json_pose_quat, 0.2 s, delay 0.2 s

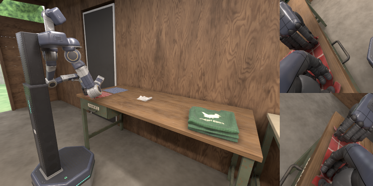R 379 36 814, 0 1 -100, 1 100 1, 12, tips 16 37 122, 21 64 125, 4 63 125, -12 60 122, -27 62 109. L 377 199 814, 0 -1 -100, 0 100 -1, 13, tips 16 -36 123, 21 -64 125, 4 -63 125, -12 -60 121, -28 -61 109. Base. Camera -404 -1193 1243, 77 59 -26, 61 -79 2
{"right": {"position": [0.379, 0.036, 0.814], "rotation": [0.002, 0.004, 1.000, 0.005], "gripper": 0.012, "thumb": [0.016, 0.037, 0.122], "index": [0.021, 0.064, 0.125], "middle": [0.004, 0.063, 0.125], "ring": [-0.012, 0.060, 0.122], "little": [-0.027, 0.062, 0.109]}, "left": {"position": [0.377, 0.199, 0.814], "rotation": [0.001, 0.002, 1.000, -0.007], "gripper": 0.013, "thumb": [0.016, -0.036, 0.123], "index": [0.021, -0.064, 0.125], "middle": [0.004, -0.063, 0.125], "ring": [-0.012, -0.060, 0.121], "little": [-0.028, -0.061, 0.109]}, "base": [0.000, 0.000, 0.000]}

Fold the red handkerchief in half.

{"right": {"position": [0.379, 0.036, 0.811], "rotation": [0.001, 0.003, 1.000, 0.001], "gripper": 0.008, "thumb": [0.016, 0.038, 0.122], "index": [0.021, 0.059, 0.125], "middle": [0.004, 0.062, 0.125], "ring": [-0.012, 0.059, 0.122], "little": [-0.027, 0.061, 0.109]}, "left": {"position": [0.378, 0.199, 0.812], "rotation": [0.000, 0.002, 1.000, -0.003], "gripper": 0.008, "thumb": [0.016, -0.037, 0.122], "index": [0.021, -0.059, 0.124], "middle": [0.004, -0.062, 0.125], "ring": [-0.012, -0.059, 0.121]}}
